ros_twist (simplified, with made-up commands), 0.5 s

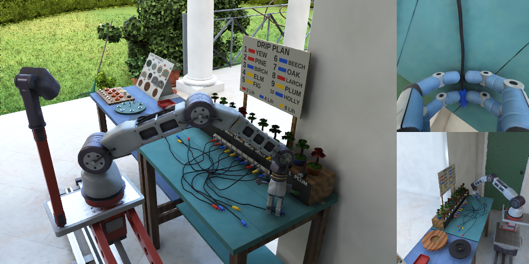R -134 -558 0, -13 16 -98, 55 -81 -21, 7, tips 18 -12 131, 18 11 131, -18 12 131, -18 -12 132. Base. Camera -831 299 915, 73 -50 -46, -56 -83 0

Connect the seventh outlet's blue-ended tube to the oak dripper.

twist: {linear: {x: 0.000, y: 0.000, z: 0.000}, angular: {x: 0.00, y: 0.00, z: 0.00}}
gripper: {position: 0.000}
thumb: {thumb_x: 0.000, thumb_y: 0.014, thumb_z: 0.000}
index: {index_x: 0.000, index_y: -0.014, index_z: -0.001}
middle: {middle_x: 0.000, middle_y: 0.004, middle_z: 0.001}
ring: {ring_x: 0.000, ring_y: -0.004, ring_z: 0.000}
cmd_vel: {linear: {x: 0.000, y: 0.000}, angular: {z: 0.000}}
